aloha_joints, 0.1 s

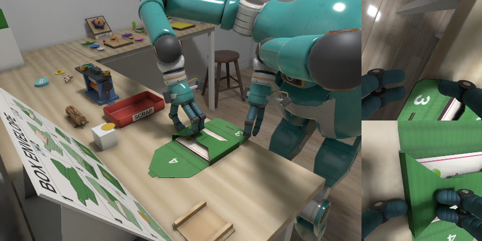R joints 123 80 -97 121 103 -56 -26, 455 -147 14, 2 30 -95, 2 95 30, 33, tips 0 -26 130, 12 25 131, -12 25 131. L joints 126 23 -88 129 -106 96 158, 335 -29 -2, 41 10 -91, 82 40 41, 37, tips 0 28 130, 12 -27 131, -12 -26 131. Torso joints 350. Base. Camera 844 329 436, -52 -68 -53, -77 64 -7
[2.202, 0.406, -1.543, 2.245, -1.855, 1.684, 2.759, 0.29, 0.000, 0.028, 0.130, 0.012, -0.027, 0.131, -0.012, -0.026, 0.131, 2.146, 1.388, -1.699, 2.118, 1.800, -0.973, -0.452, 0.26, 0.000, -0.026, 0.130, 0.012, 0.025, 0.131, -0.012, 0.025, 0.131, 0.350, 0.000, 0.000, 0.000]

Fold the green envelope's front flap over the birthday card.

[2.190, 0.434, -1.554, 2.223, -1.873, 1.665, 2.711, 0.29, 0.000, 0.028, 0.130, 0.012, -0.027, 0.131, -0.012, -0.026, 0.131, 2.141, 1.379, -1.706, 2.116, 1.787, -0.971, -0.443, 0.28, 0.000, -0.026, 0.130, 0.012, 0.026, 0.133, -0.012, 0.026, 0.132, 0.350, 0.000, 0.000, 0.000]
